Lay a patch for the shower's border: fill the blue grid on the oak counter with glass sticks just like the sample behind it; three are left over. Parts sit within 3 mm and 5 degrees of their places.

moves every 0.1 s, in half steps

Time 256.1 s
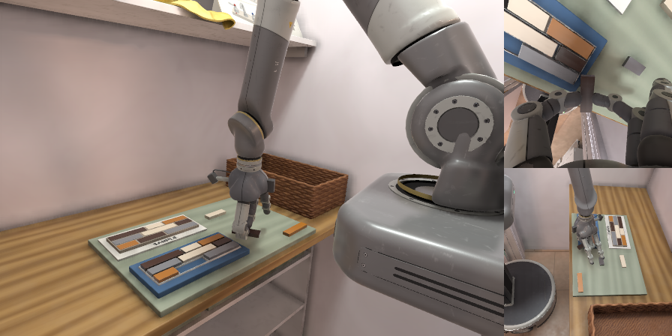C515 R498594435502599512519488598015t500478658i530616665m500516660r470611667e520435395

R434500436498434498500i500499500m500488494r500496502
R434502436500434500500t500508496i500499501m500487493r500496502
R434504436500434500500t500509495i500496503m500486492r500496503
R435508440498436500500i500494504m500485492r500497502
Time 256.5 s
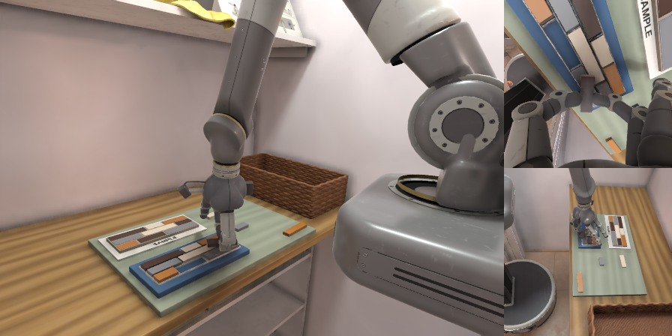C515 R485594423497599511474489596015t500478658i530615665m500517661r470607670e516435389

R440510445498440500500t500510495i500497502r500496502
R450508453498450500500i500497502m500484491
R461506461498462502500t500511494i500496502m500483490r500497502
R474502475500474502500r500497502
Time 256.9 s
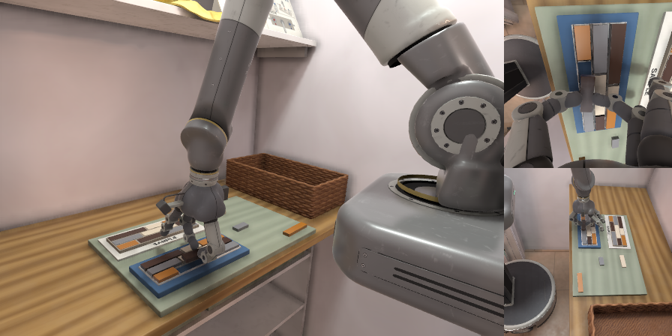C515 R472597410493599508434489574015t500478659i530609669m500517661r470603672e513437388

R485500485500484500500i500496503m500482490r500496502
R493500493t500512493i500494503m500481489r500496502
R498500498498498500500
Rt500513493i500498501r500497501
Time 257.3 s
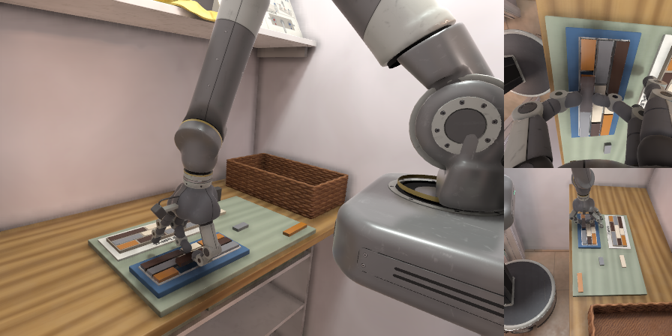C515 R469597408493599507428490569015t500478659i530601673m500517661r470598675e512437388

Ri500496502r500497501
hold
hold
Ri500497501m500480488r500499501
hold
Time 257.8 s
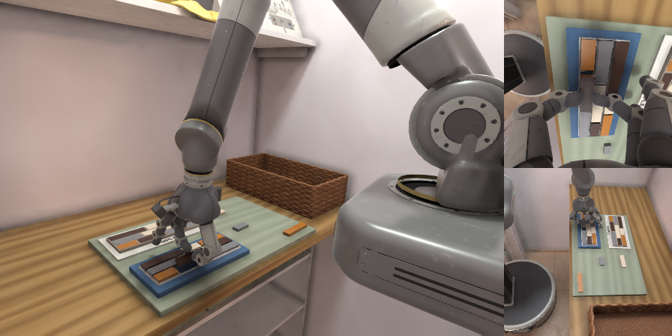C515 R469597408492599507428490569015t500478659i530598675m500517661r470596676e512437389

Ri500497501
hold
hold
R500508500
R500514502498502498500
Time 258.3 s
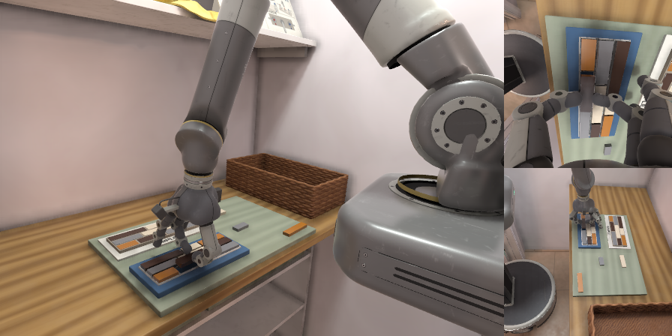C515 R470598408493599507429490569015t500478659i530595676m500517661r470595676e512438389

R498516502
R498516502500500498500t500510495m500485492
R500512500t500503498m500495497
Rt500499500m500501500
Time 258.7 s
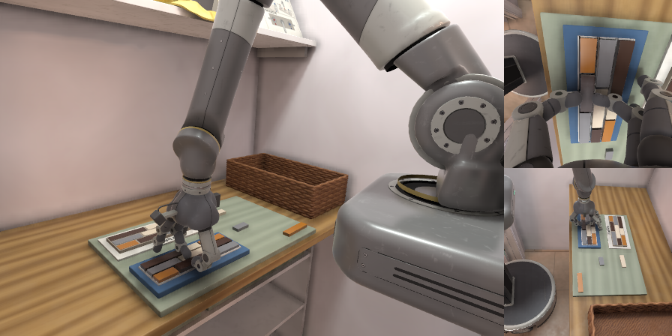C515 R469601408494600506429491570015t500478659i530595676m500516661r470595676e510441390

R502502500t500498500m500502500
Rt500496500m500504500
Rt500496500m500504500
Rt500499500i500514492m500503500r500515492
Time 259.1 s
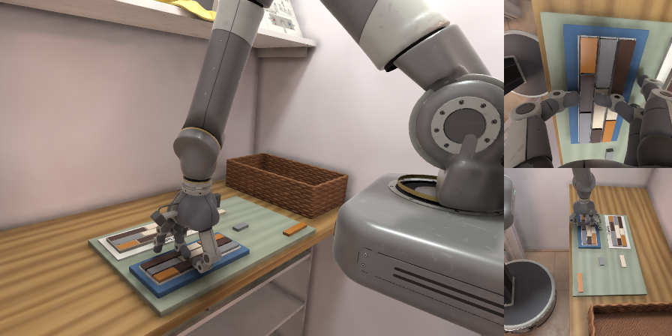C515 R469601408494600506429491570022t500475659i530595676m500520660r470595676e509441390

Ri500520489r500519489
Ri500519489
R500498500i500512492r500512492
R500492500i500507495r500508494
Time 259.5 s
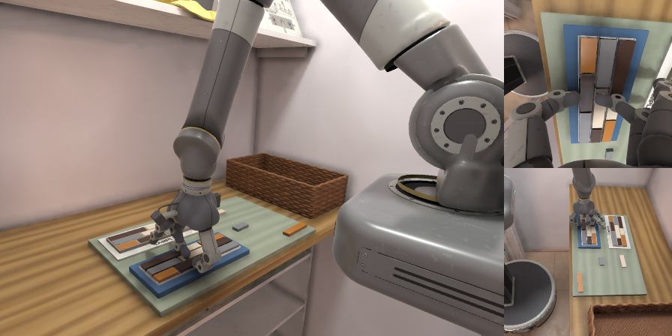C515 R469600408494600506429491570022t500476659i530616664m500521661r470616664e510441390

R500484500i500506495r500507494
R500468500t500501499i500506495r500506495
R500452500t500497499i500505496m500504499r500505496
R500434500t500488501i500504497m500512500r500504497
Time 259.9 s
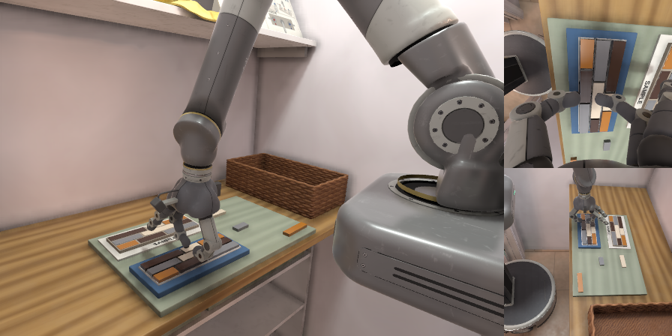C515 R470592408494600506429491570025t500475658i530624658m500523660r470623658e514436389

R500422502t500485506m500520511
R501414504t500480516m500518516r500501499
R499416506t500483516
R500428510m500508508
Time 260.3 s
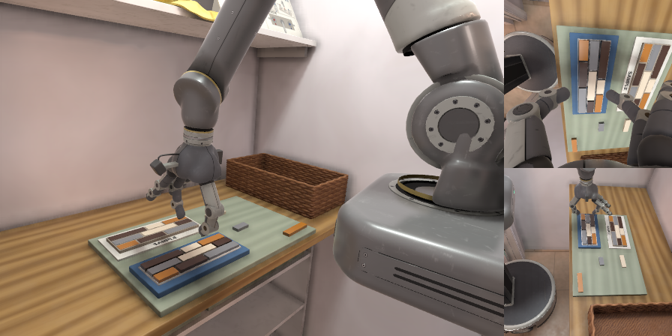C515 R469574409493600507429491570067t500453673i530624657m500544675r470624657e528426384

R498446513
R497472515t500499501
R499492516m500501500
R500500512
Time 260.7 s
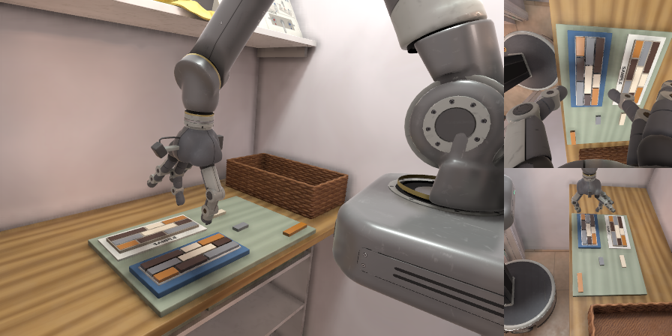C515 R469568412494600506429491570075t500450676i530624657m500548678r470625657e533424383

Rt500500499
hold
hold
hold
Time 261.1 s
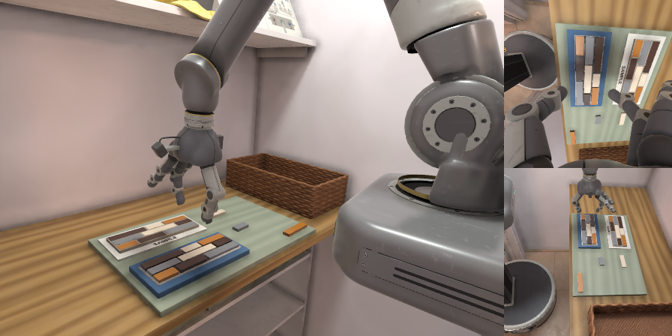C515 R469568413494600506429491570075t500450676i530624657m500548678r470625657e533424384

hold
hold
hold
hold
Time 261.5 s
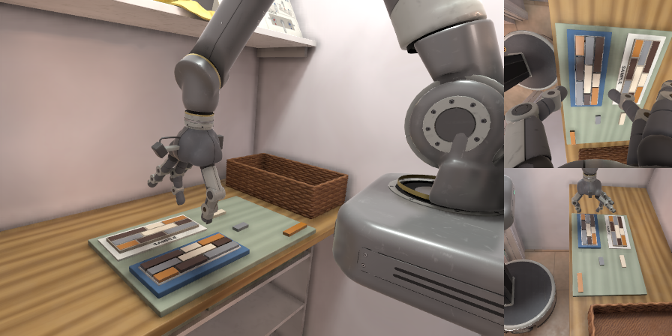C515 R469568413494600506429491570075t500450675i530624657m500548678r470625657e533424384

done
